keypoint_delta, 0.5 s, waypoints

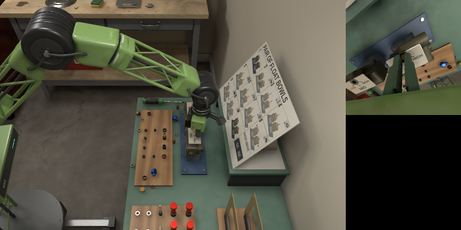R 106 851 655, 1 100 -2, -26 -1 -96, 8. Base. Camera 1866, 1 75 67, 100 -1 0

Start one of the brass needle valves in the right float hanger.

R500501500497500491501500506 B500500500
